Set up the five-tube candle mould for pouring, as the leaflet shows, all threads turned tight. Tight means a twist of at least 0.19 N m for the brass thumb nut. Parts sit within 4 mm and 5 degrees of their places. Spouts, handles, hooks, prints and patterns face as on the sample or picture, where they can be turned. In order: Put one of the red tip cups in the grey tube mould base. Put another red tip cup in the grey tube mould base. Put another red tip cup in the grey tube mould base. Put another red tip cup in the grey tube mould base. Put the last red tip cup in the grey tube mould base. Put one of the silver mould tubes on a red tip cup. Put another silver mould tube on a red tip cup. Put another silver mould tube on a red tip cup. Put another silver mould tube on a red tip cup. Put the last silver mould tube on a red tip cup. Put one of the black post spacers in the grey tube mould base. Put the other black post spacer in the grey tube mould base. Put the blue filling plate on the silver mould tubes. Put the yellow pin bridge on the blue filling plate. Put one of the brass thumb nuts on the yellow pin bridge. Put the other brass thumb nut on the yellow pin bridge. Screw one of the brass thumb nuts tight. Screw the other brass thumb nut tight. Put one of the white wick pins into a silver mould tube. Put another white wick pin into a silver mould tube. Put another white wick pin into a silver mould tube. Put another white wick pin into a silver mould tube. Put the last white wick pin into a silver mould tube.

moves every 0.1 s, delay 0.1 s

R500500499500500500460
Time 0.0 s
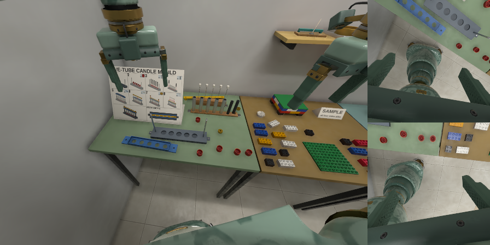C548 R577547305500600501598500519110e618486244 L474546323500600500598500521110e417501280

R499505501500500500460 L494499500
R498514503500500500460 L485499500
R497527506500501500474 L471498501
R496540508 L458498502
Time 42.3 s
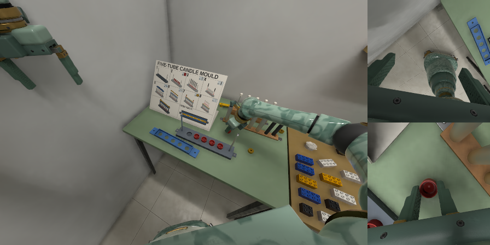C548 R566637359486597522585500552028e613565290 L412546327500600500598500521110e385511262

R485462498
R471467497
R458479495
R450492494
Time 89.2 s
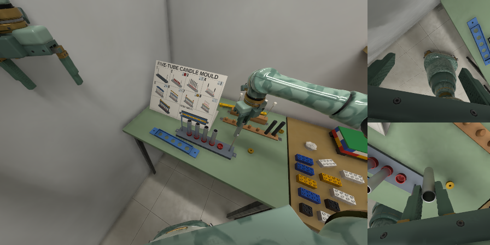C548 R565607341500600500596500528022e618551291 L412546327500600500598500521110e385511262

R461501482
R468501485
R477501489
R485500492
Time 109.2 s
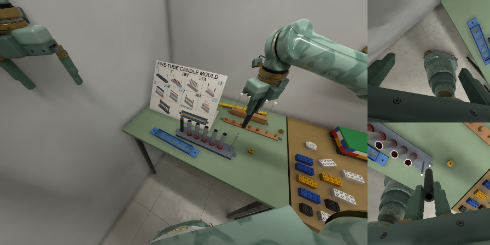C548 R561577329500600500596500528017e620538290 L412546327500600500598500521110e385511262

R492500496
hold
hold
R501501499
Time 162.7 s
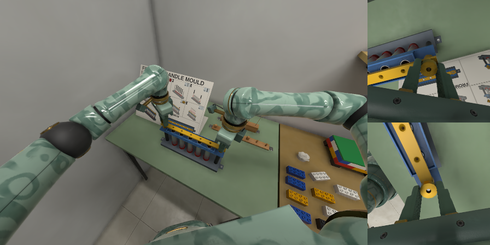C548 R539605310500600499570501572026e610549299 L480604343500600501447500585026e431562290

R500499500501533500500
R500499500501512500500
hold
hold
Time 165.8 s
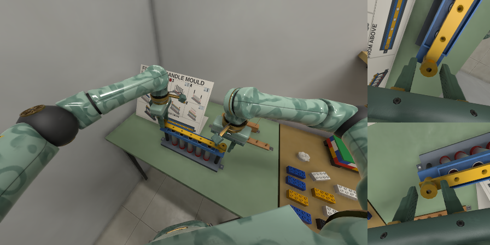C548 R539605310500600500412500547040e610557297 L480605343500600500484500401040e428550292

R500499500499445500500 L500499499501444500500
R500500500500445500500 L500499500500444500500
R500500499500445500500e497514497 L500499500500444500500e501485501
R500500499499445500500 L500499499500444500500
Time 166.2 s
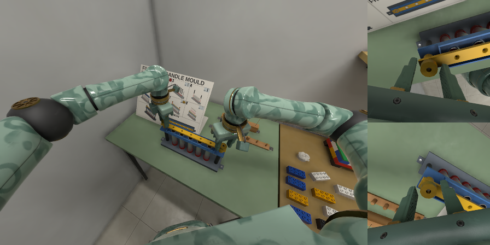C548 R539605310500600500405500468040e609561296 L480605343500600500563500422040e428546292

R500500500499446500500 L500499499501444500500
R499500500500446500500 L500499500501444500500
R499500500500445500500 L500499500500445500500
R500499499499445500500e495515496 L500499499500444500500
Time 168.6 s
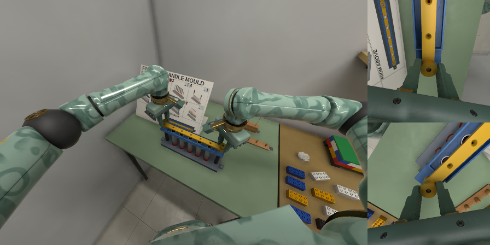C548 R539605310500600500465500594026e610553298 L480605343500600500427500432026e429554291

R499500499501557500500 L499501499499556500500
R499500499501557500500 L499501499499556500500
R499500499501556500500 L499502499499557500500
R500500500501556500500 L499502499499557500500
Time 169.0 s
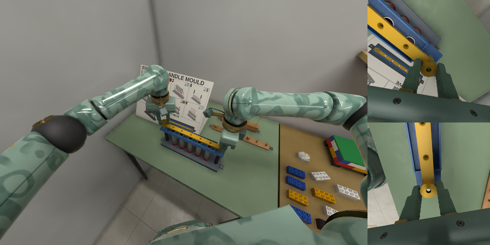C548 R539605310500600500546500589026e610549299 L480604343500600500400500508026e430558291

R500500500501556500500 L499502499499556499500
R500500500502553500500 L499502499499552499500
R500500500502533500500 L499502499499533500500
R500499500501512500500 L499502499500512500500
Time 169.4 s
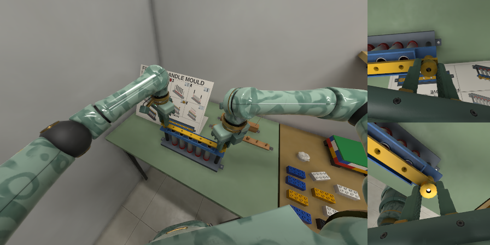C548 R539605310499600500598501522026e610545299 L480604343500600500442500582026e432562290

hold
hold
L500500500500500500500
hold
hold
hold
L500500500500500500500
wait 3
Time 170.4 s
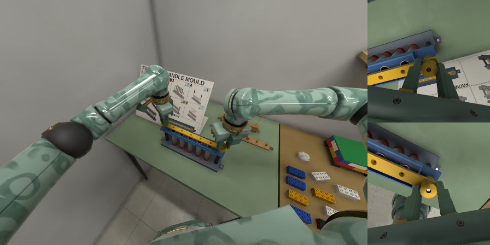C548 R539605310499600500598501517026e610545299 L480604343500600501447499585026e432562290

R500499500500496499514 L500500500500496500514
R500499500500477499500 L500501499500476500500
R500500500499456500500 L499501499500455500500
R500500499499446500500 L499500499500446501500
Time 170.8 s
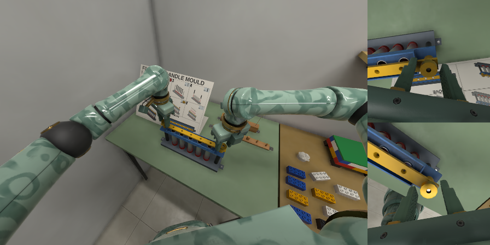C548 R539605310500600500592500539040e610546299 L480605343500600500428500570040e432561290

R500500499499444500500 L500500499500444501500
R500500499499444500500 L501499500501444500500
R500500500499444500500 L500499500501444500500
R500500500500444500500 L500499500501444500500
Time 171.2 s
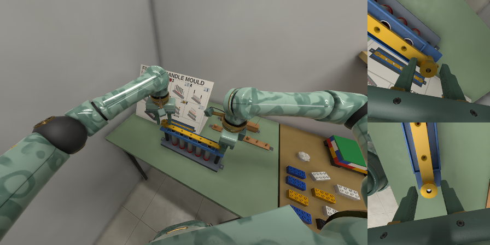C548 R539605310500600499533501594040e610549299 L480605343500600500400500494040e430558290

R500500499500444500500 L500500499500444500500
R500499499499443500500 L500499499500444500500
R499499499499443500500 L500499500500444501500
R499500499499444500500 L500499500500444501500
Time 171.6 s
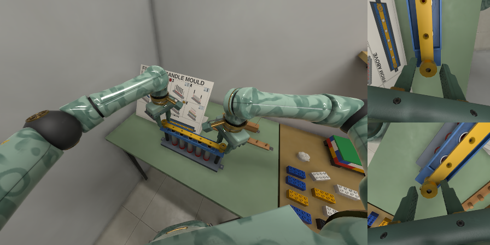C548 R539605310500600499452500588040e610552298 L480605343500600500437500422040e429554291

R500500499500444500500e499512498 L500499499501444500500
R500500500500444500500 L500499500501444500500
R500500499499444500500 L500499499500444500500
R500500499499444500500 L500499500500444500500
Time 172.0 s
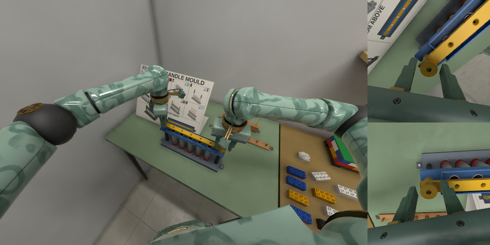C548 R539605309500600500403500524040e610556298 L480605343500600500515500401040e428550292

R500499500500444500500 L500500500500444500500
R500499500500444500500 L501499500500444500500
R500500499499444500500e498513496 L501499499501444500500e501485501
R500500499499444500500 L500499499501444501500
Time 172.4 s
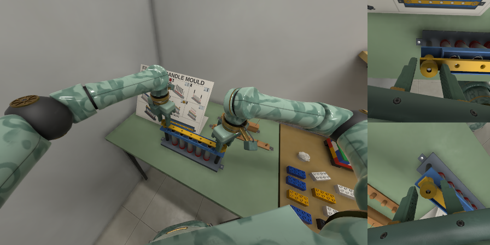C548 R539605309500600500417500444040e609560297 L480605343500600500584500445040e428545292

R500500499499444500500 L500499499500444500500
R500500500499444500500 L500499499500444500500
R499500500499444500500 L500499500500444500500
R499500499500444500500e495516496 L500499500501444500500
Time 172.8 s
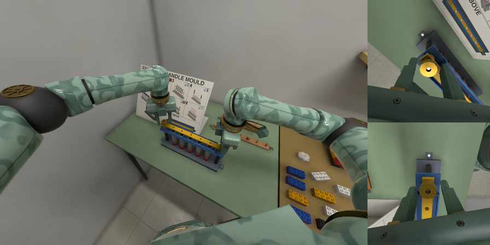C548 R539605310500600499486499401040e608566295 L480605343499600500597501525040e429540293

R500499499500451500481 L500499499501452500481
R500499499500490500500 L500499499500490500500
R500500499500532500500 L500500499499532500500
R500500499500553500500 L500500500500552499500
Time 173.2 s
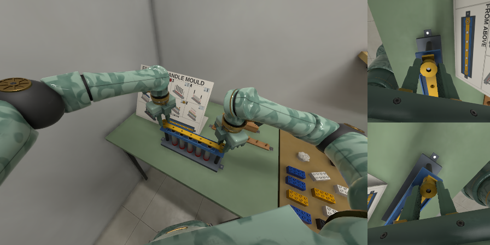C548 R539605310500600500524500403026e606570294 L480605343499600500580501559027e430537293

R500500499500557500500e504488503 L500500500500557499500
R501500498501557500500 L500500499499557500500
R501500498501557500500 L500500499499557500500
R501500498501557500500 L500500499500557500500
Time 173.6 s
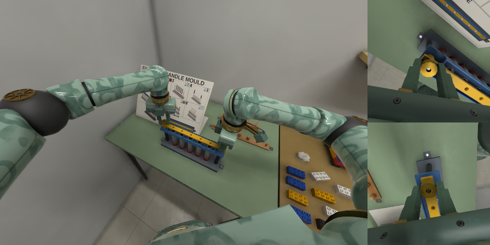C548 R539605310500600500445500416026e608564296 L480605343500600500598500481027e428542292

R500500498500557500500 L500500499500556500500
R500500498500558500500e502491503 L499500499500556500500
R500500498501557500500 L499500499499556500500e501508500
R500500498501557500500 L499501499499556500500
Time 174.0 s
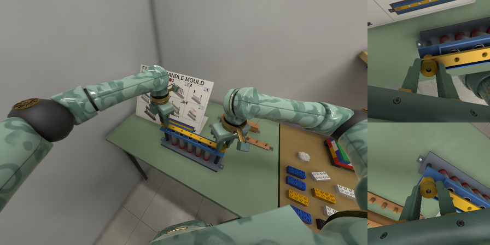C548 R539605310500600500401500485026e609559297 L480604343500600500552500414027e428547292

R500500498500557500500 L499501499500556500500
R500500498500557500500 L499501499500556500500
R500500498500557500500 L499501499499556500500
R500500498500557500500 L499501499499556500500
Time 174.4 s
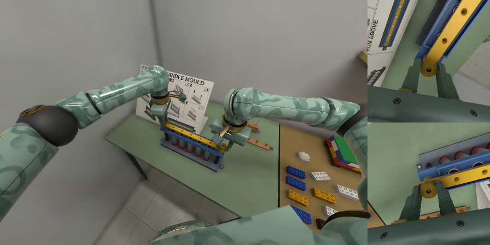C548 R539605310500600500422499563026e610555298 L480605343500600500471500404027e428551292

R500500498500557500500 L499501499499556500500
R500500498501557500500 L499501499499557500500
R500500498501557500500e500494501 L499501499499557500500
R500499499500557500500 L499501499499556500500
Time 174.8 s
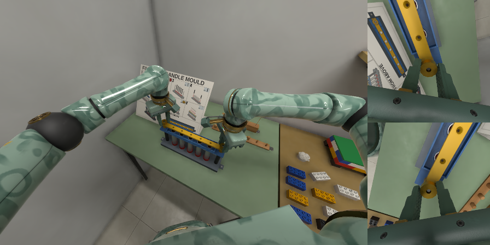C548 R539605310500600500494500600026e610551298 L480605343500600500409500457027e429555291

R500499499500557500500 L499501499499556500500
R500499499501557500500 L499501499499556500500
R500499499501557500500 L499502499499556500500
R500499499501556500500 L499502499499556499500
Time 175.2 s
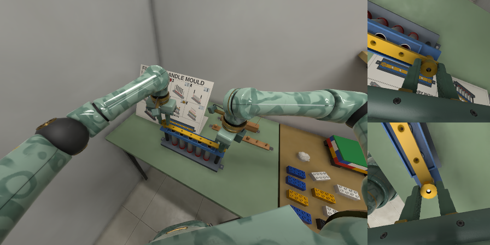C548 R539605310500600500571501571026e610548299 L480605343500600500408500538027e431559290

R500499499501552500500 L499502499499552499500
R500499499501533499500 L499502499500533500500
R501499499501513499500 L499502499500513500500
hold
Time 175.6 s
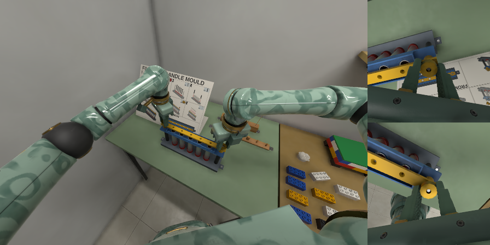C548 R539605310500600500598500518026e610545299 L480605343500600500446500584027e432562289

hold
R500499499500500500500 L500499499500500500500
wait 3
R500499499500476500514 L500500499500476500513
R500499499499453499500 L499501499500452500500
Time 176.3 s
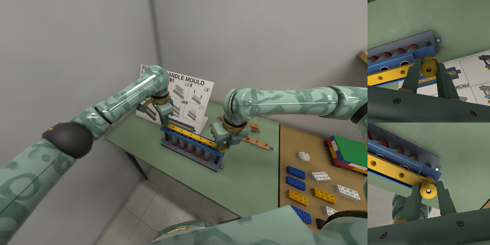C548 R539605309500600500598500520026e610545299 L480605343500600500444500583027e432562290

R500499499499444499500 L499501499500443501500
R500500500499444500500 L500500500500444501500
R500500500499443500500 L500499500501444500500
R500500499499443500500 L500499499501444500500
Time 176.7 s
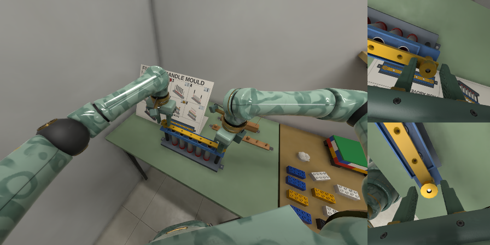C548 R539605310500600500561500579040e610547299 L480605343499600500403500525040e431559290

R500500499499444500500 L500499499501444500500
R500500499499444500500 L500499500500444501500
R500500500500444500500 L500499500500444501500
R500499500500444500500 L500499500501444500500
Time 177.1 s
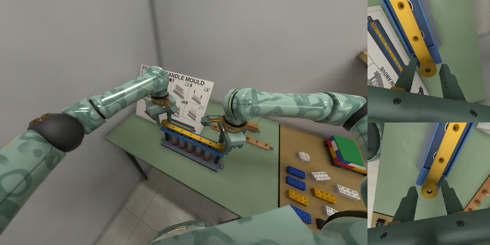C548 R539605310500600500471500596040e610551298 L480605343499600500423499437040e429554291

R500499499499444500500 L500500499501444500500
R499500499499444500500 L500499499500444500500
R500500500499444500500 L500499500500444500500
R500500500500444500500e499512497 L500499500501444500500
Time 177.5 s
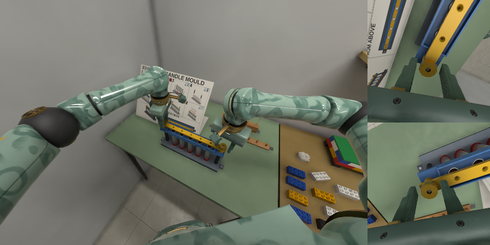C548 R539605309500600500415500552040e610554298 L480605343500600500485500401040e429551292

R500500499500444500500 L500500499500444500500
R500500499499444500500 L500499499500444500500
R500500499499444500500 L501499500500444500500
R500499500499444500500 L501499500501444500500
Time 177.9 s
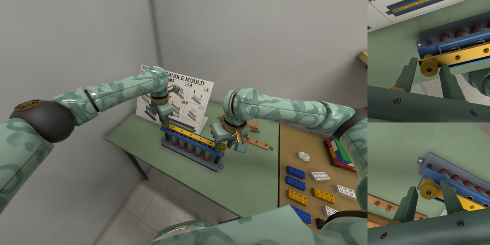C548 R539605310500600500404500472040e609559297 L480605343500600500563500422040e428547292

R500499500500443500500 L500499499501444500500
R499500499500444500500e497514497 L500499499500444500500e501485501
R499500499499444500500 L500499500500444500500
R500500499499444500500 L500499500500444500500
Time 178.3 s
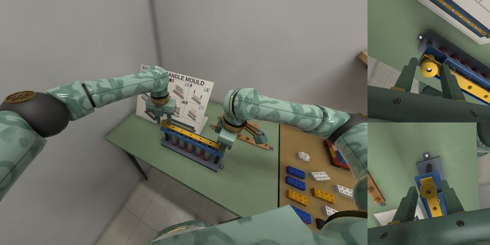C548 R539605310500600500456500410040e608563296 L480605343500600500600500494040e428542293

R500500500499444500500 L500499499500444500500
R500500499499451500481 L500499499500452500482
R500499500500490500500e499504499 L500500500500491500500
R500499499500532500500 L500500500500532500500
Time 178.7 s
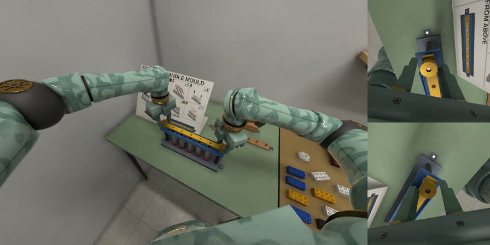C548 R539605310500600500534500406026e607568295 L480605343500600500574500567027e430537293

R500500499501553500500 L500500500500552500500
R500500498501557500500 L500500500500557500494
R501499498501558500500 L500500500500558500500
R501499498500558500500e503490502 L500500500499557500500
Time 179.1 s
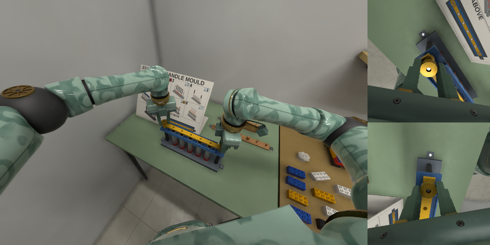C548 R539605310500600500474500403026e608564296 L480605343500600500599500513027e429541293

R501499498500557500500 L499500500499557500500
R501499498501558500500 L499500500500557500500
R500499497501558500500 L499500500500557499500
R500499497500557500500 L499500499500557499500
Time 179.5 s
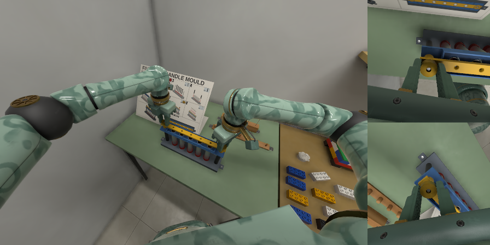C548 R539605310499600500411500455026e609560296 L480605343499600500576500435027e428546292

R500499497500557500500 L499500499500556500500
R500499497500558500500 L499501499500556500500
R500499497500558500500 L499501499499556500500
R500499497500557500500 L499501499499556500500
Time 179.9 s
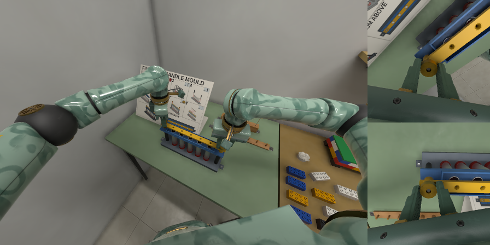C548 R539605310500600501411499546026e610554298 L480605343500600500492500400027e428552291

R500499498500557500500 L499501499499557500500
R500499498500557500500e500494501 L499501499499557500500
R499499498501557500500 L499501499499556500500
R499499498501557500500 L499501499499556500500
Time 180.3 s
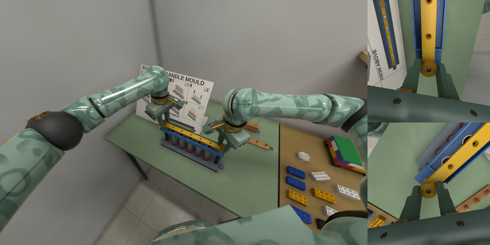C548 R539606310500600500474500597026e610551298 L480605343500600500420500440027e430556291

R499499498501557500500 L499501499499556500500
R499499499501557501500 L499501499499556500500
R500499499501557501500 L499501499499556500500
R500499499501557500500 L499501499499556499500
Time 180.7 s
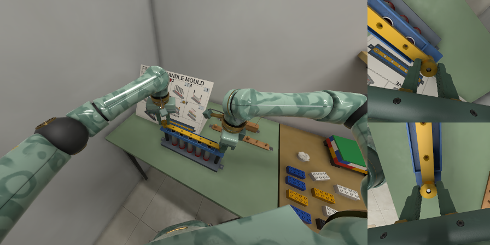C548 R539606310500600500545500589026e610548299 L480605343500600500400500508027e431559290

R500499499501557500500 L499502499499556499500
R500499499501553500500 L499502499499552500500
R500499500501533499500 L499501499500533500500
L499501499500513500500
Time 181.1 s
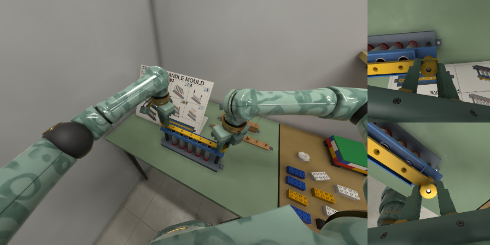C548 R539606310499600500596501528026e610545299 L480605343500600500437500578027e432562290

hold
hold
L500500500500500500500
hold
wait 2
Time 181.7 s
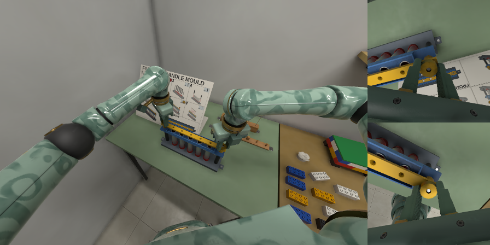C548 R539606310500600499598501518026e610544300 L480605343500600500447500585027e433563289

L500500500500500500500
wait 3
R500499500500497500514 L500500500500496500513
R500499500500477500500 L499500499500476500500
R500500499500456499500 L499501499500455500500
R500500499500446499500 L500501499500445500500
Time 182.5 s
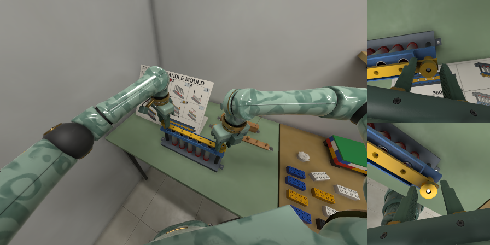C548 R539606310500600500592501540040e610545299 L480605343500600500429500570040e432562289

R500500499499444500500 L500500499501444501500
R500500500499444500500 L500500500501444501500
R501500500499444500500 L500500501501443500500
R500499500499444500500 L499500500500443500500
